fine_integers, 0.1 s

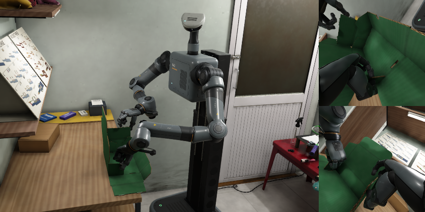R 477 23 148, 55 15 -82, 79 22 57, 28, tips 18 16 107, 27 77 109, 6 44 75, -13 40 67. L 572 229 41, 51 5 -86, 6 99 9, 0, tips 18 -29 109, 24 -44 105, 6 -45 63, -14 -43 56. Base. Camera 974 1405 807, -43 -84 -34, -89 45 4
47739,2275,14794,16313,21385,6708,2771,1758,1625,10734,2676,7709,10861,560,4384,7508,-1310,4023,6688,57220,22852,4067,1104,26093,959,0,1769,-2894,10870,2371,-4372,10461,560,-4498,6294,-1359,-4316,5643,0,0,0

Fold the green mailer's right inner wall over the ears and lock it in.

47373,302,14920,16474,21488,6472,2791,1818,1606,10705,2664,7715,10855,560,4429,7452,-1309,4043,6656,57173,22887,3854,1108,26119,988,0,2004,-4098,10356,2273,-2880,8948,560,-4500,6285,-1350,-4325,5645,4,0,-1
